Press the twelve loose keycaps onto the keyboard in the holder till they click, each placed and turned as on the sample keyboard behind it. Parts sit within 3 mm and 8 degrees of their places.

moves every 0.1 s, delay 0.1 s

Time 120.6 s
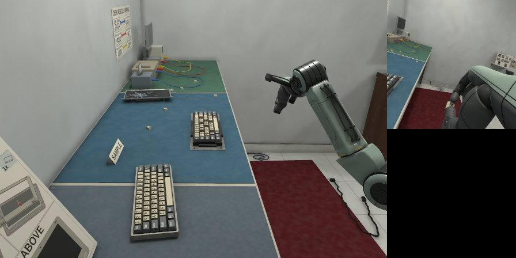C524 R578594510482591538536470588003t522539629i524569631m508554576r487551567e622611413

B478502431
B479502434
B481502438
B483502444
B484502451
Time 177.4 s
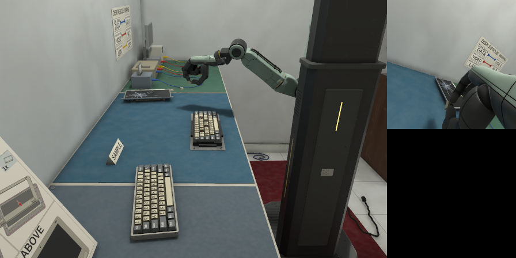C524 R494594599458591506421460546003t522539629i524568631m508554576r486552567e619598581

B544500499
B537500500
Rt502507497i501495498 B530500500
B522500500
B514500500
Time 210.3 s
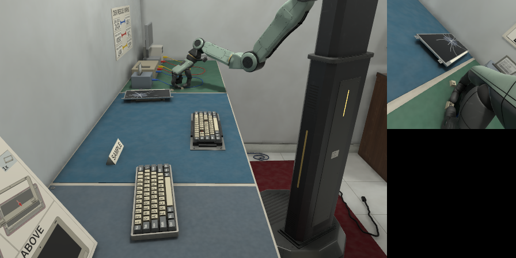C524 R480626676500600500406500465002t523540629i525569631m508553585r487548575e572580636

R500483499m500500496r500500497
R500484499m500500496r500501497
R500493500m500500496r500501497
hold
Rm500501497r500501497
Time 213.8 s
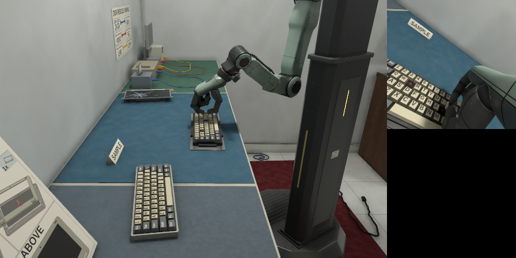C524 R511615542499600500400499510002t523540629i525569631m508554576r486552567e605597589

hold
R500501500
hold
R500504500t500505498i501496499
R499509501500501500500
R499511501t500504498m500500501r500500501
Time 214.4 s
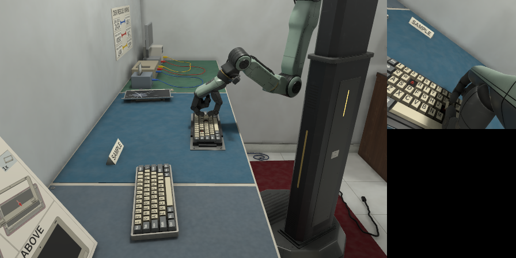C524 R511617542500600500401500510002t522540629i525569631m508554576r486552567e605597589

R500511500i500496498r500499501
R500509500m500500502r500499502
R500507500
R500504500
Ri501497498m500500501r500500501
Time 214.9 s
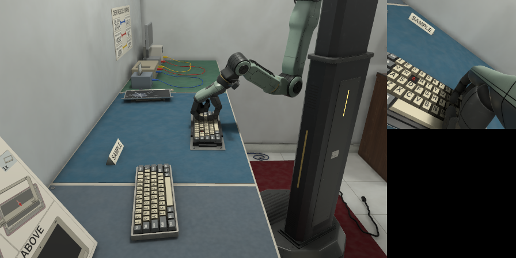C524 R511621542500600500401500510002t522540629i524569631m508554578r486551569e606598590

Rt501503498
Rm500500501
Ri500497499
Rt500502499i500498499
Rt500501500i500499500
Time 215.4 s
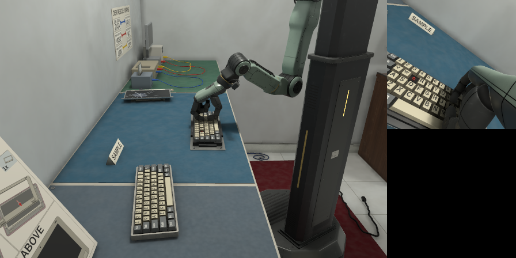C524 R511621542500600500401500510002t522539628i525569631m508554579r486551570e606598590

R501502500t500499500i500501500
hold
Rt500498500i500502500
Ri500502500
Ri500503500
R499501500t500501500i500502501
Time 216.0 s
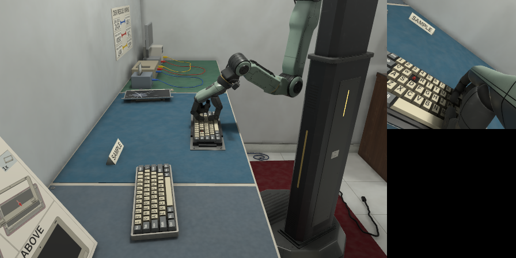C524 R511621542500600500401500510005t522538628i525570630m508554579r486551570e607598591

Ri500502501
R501501500
R501500500
R501498500
R500497500m500500501r500500501
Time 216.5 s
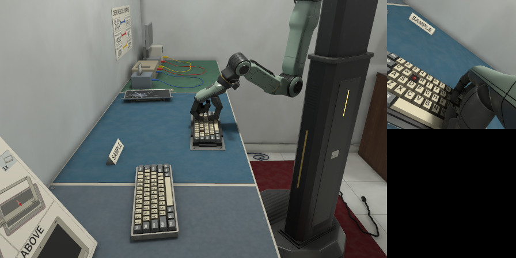C524 R512620542500600500401500510005t522539628i525572631m508554579r486551570e606598590

Ri499501500m500499505r500498505
Rt500501500m500500507r500499506
R500501500m500500507r500499506
Rm500500505r500499504
Rt500503500i501496499m500499504r500499504
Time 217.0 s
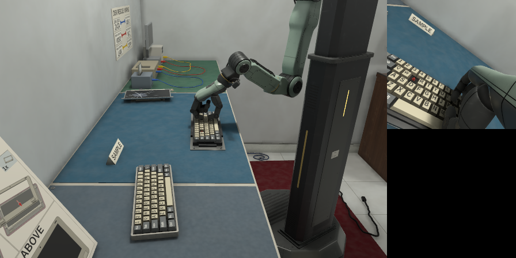C524 R512620542500600500401500510005t522539628i524573631m508553586r486549576e606598590

R502501500t500504500i501494499
R503501500t500504500i501495500r500500501
R503501501t500503500i500496500
R502501501t500503500i500495500
Rt500503500
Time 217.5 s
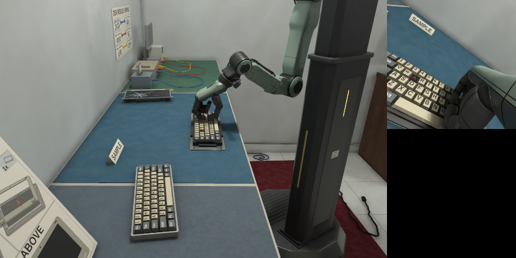C524 R513620542500600500401500510000t523544628i525567631m508552590r487548580e607598591

R500502500t500504500i501497500
Rt500504500i500498500
R500504500t500504500
R500506500t500501499i500497499m500500499r500500499
R500507500500499500500t500501498i501496498m500500497r500500497
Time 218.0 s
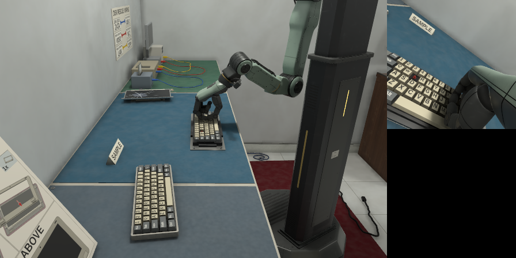C524 R513620542500600500401500510000t522548629i525564631m508552590r487548580e607598591

R500507501500497500500m500499496r500500496
R501507500500496499500t500502499m500500496r500500496
Rt500504499i500496499m500500497
R502509500t501505498i501495498m500500496r500500497
R502513500m500500496r500500497
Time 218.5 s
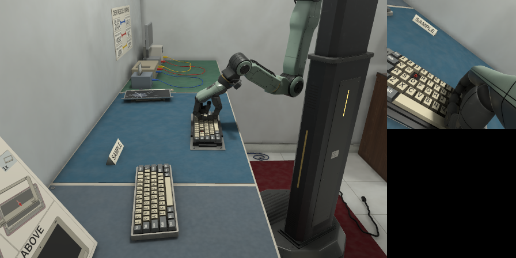C524 R512621542500600499400500507000t522548628i525562630m508552585r487549575e608598592

R502515500m500500496r500501497
Rm500500496r500501497
Rr500501497
Rm500501497r500501497
Rr500501498
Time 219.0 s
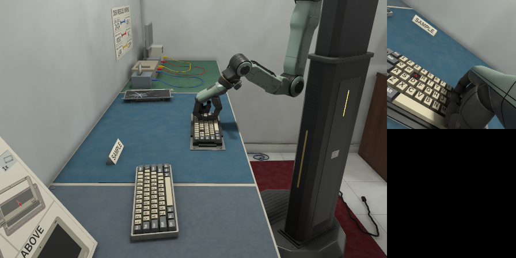C524 R512622542499600498400499507000t522548627i526562628m508552578r486550570e608598592

R502509499t501503500i500497500m500501500
R502498499t500497501i499504502m500500505r500499504
R500486503501499499500t500490503i498512502m500500507r500500508
R495475509501497501500t500487503i498514501m499500507r500500508
R489472521499495504500t500491501m499500507r500499507
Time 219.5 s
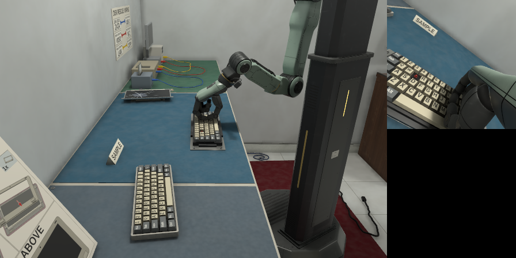C524 R512617543500600499400500505001t522542629i524570630m508553583r487550574e606598591

R482475534497492508500t500496499m500500506
R479480542497490513500
R480486543498490517500
R482491543499490519500
R483494543502491518500
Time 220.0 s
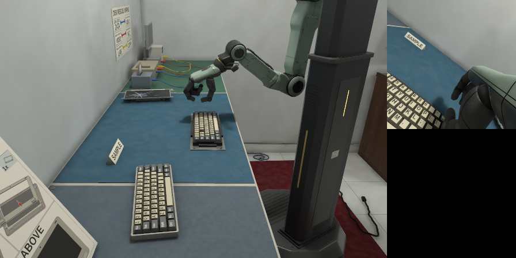C524 R501605563479597493403478489010t522536629i524577631m508553589r487549579e616598598

R482496544504491516500
R481497546506491512500
R480498549508492507500
R480499550509491503500
R480500552510491501500
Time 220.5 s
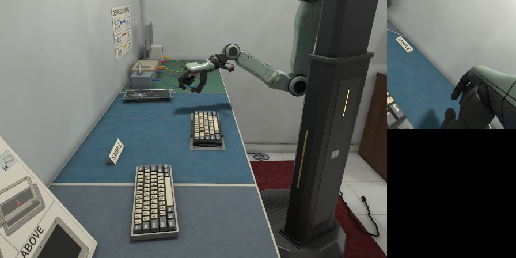C524 R490602586459591496413460471010t522535629i524577631m508553589r487549579e617598598

R481500554510491501500
R483501554510491500500
R485502554511491499500
R486502554511491498500
R487503555510492496500
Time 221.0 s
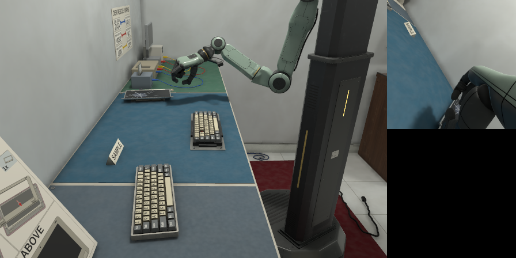C524 R480602616458591505421466448010t522535629i524577631m508553589r487549579e598596605

R488505555510492494500
R489506555509491493500
R490507556507491493500
R492509553506491494500
R495511548504492495500
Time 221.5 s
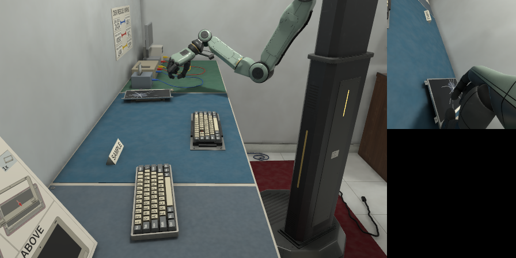C524 R473604647465593513430484431010t522535629i524577631m508553589r487549579e579588622

R497512536503494497500
R498512522502496498500
R499510510
hold
hold
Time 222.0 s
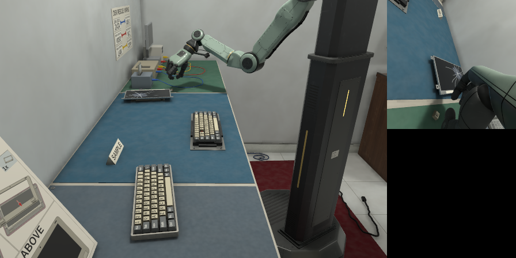C524 R471610665469594514437491423010t522535629i524577631m508553589r487549579e571581633

hold
hold
R495509503498500495500
R489516505495500490500
R487516506494499487500
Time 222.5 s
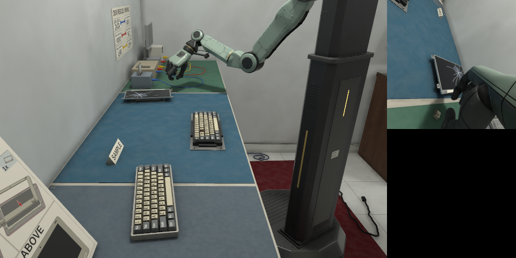C524 R470613665474596512437492423010t522535629i524577631m508553589r487549579e566577636

R489515505494499486500
R492514504494500488500
R495516503495500489500
R497516502496500491500
R498516501
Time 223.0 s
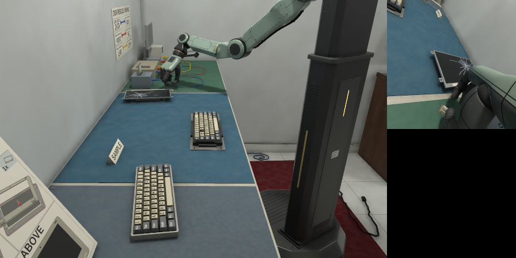C524 R467621667496600502436499423010t522535629i524577631m508553589r487549579e554564643

R499515500
R500510500
R500505500
hold
hold
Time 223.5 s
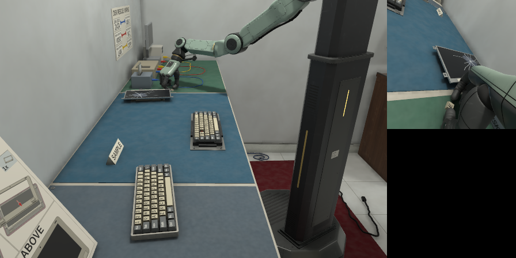C524 R466627667500600500436500423010t522535629i524577631m508553589r487549579e552560644

Rt500501500i500499500
Rt500504500i500496500
R500501501t500505500i500495500
Ri501495500
Ri501495500
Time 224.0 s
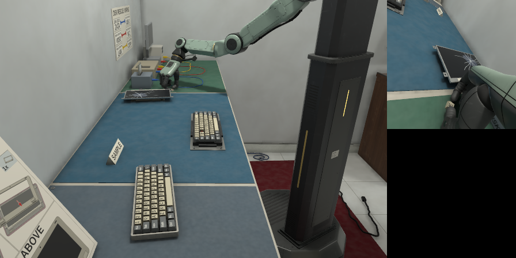C524 R466627667500600500436500423004t522540629i524572631m508553589r487549579e552560644

Ri501495500
Rt500502500i500495500
Rt500500499i500499499
R500502500t500503498i500497498m500500497r500500498
Rt501504497i501496497m500499496r500500496
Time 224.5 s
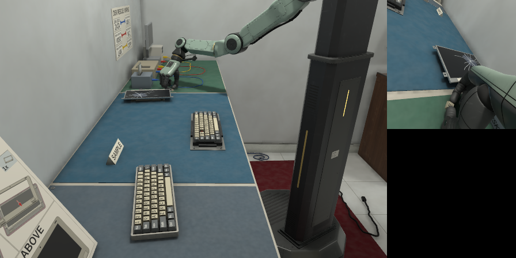C524 R466627667500600500436500423002t522540629i524569631m508553589r487549579e552560644

Rm500500496
R500499500t501506498i501494498m500500496r500500497
R500495500m500500496r500500497
R500488500m500500496r500500497
R500482499i501495497m500500496r500501497
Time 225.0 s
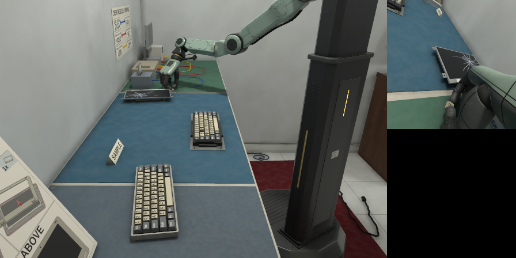C524 R466624667500600500436500423002t523540629i524569632m508553582r487549573e552561644

R500486500m500500496r500501497
R500496500
Rm500501497r500501497
hold
hold
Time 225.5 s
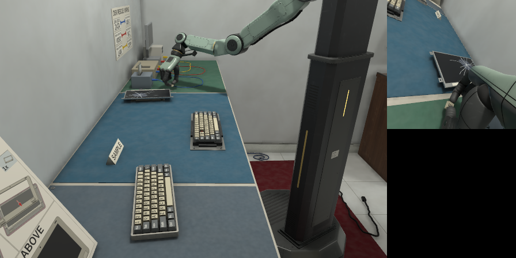C524 R466620667500600500436500423002t523540629i524569631m508554576r487551569e552561644

R500498500r500501499
R500492500e500491500
R500486501e500482500
R500480501e500478501
R501475500e500480500
R500475500e500480500
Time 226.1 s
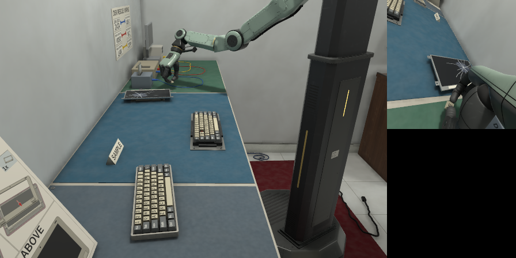C524 R466613667500600500436500423003t523540629i524569631m508554576r486552568e552555644

R500480500e499480500
R500483500e499480500
R500483500e500480500
R500481500e499479500
R500481500e499479500
